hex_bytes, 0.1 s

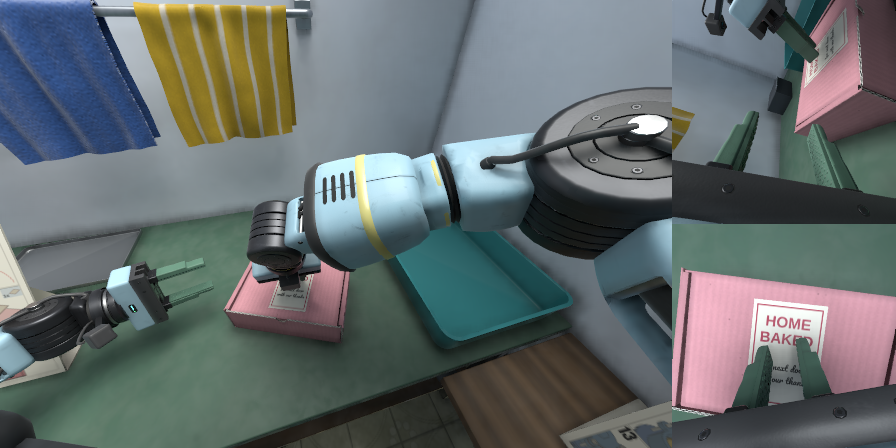R -91 403 289, -6 93 35, 98 -1 21, 25. L -265 372 269, 84 10 53, -1 99 -17, 50. Base. Head 7 41. Camera 1281, 0 66 75, 100 0 0

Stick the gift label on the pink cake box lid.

7E07FB82B800800800C507FA7FD7FC8008008008BD800800800800800
